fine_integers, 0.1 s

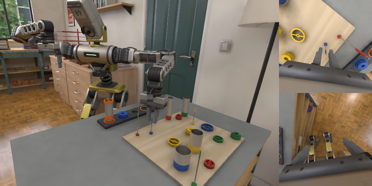R 312 -139 264, 0 0 -100, 0 -100 0, 110. L 413 498 83, 0 0 -100, -21 -98 0, 22. Base. Camera 1043 619 427, -91 -27 -32, -30 95 4
31163,-13881,26353,-31397,14,-7,11000,41319,49786,8305,31222,-3373,36,2192,0,0,0

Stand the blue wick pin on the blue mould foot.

31163,-13886,26353,-31396,15,-7,11000,41305,49783,8328,31221,-3367,41,0,0,1,3
